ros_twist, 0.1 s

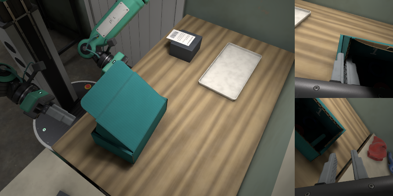R 463 -261 960, 85 17 -50, 51 -49 71, 27. L 516 3 895, 92 5 -38, 7 -100 2, 3. Base. Camera 828 -412 1502, -32 50 -81, 85 53 -1

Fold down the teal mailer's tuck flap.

right_twist: {linear: {x: -0.003, y: 0.010, z: 0.047}, angular: {x: -0.55, y: 0.04, z: 0.37}}
right_gripper: {position: 0.032}
left_twist: {linear: {x: 0.000, y: 0.000, z: 0.000}, angular: {x: 0.00, y: 0.00, z: 0.00}}
left_gripper: {position: 0.004}
cmd_vel: {linear: {x: 0.000, y: 0.000}, angular: {z: 0.00}}
